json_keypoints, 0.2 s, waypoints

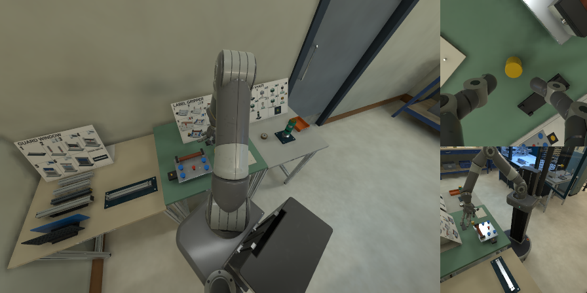R 441 -314 89, 0 1 -100, 96 30 0, 44, tips 0 -35 176, 30 120 161, 0 32 178, -30 125 157. Base. Head -45 53. Camera -8 104 885, 42 -43 -80, -71 -70 0
{"arm": {"points": [441.5, -314.8, 209.4, 411.0, -323.5, 89.4, 471.8, -304.7, 89.4], "thumb": [0.0, -34.7, 176.1], "index": [30.3, 119.7, 161.3], "middle": [0.0, 32.3, 178.0], "ring": [-30.3, 124.6, 156.7]}, "base": [0.0, 0.0, 0.000], "head": [-0.792, 0.925]}

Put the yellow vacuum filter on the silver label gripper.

{"arm": {"points": [441.4, -314.6, 202.3, 410.6, -323.7, 82.2, 472.3, -304.6, 82.4], "thumb": [0.0, -34.9, 176.1], "index": [30.3, 124.8, 156.5], "middle": [0.0, 33.0, 178.7], "ring": [-30.3, 124.7, 156.6]}, "base": [0.0, 0.0, -0.001]}
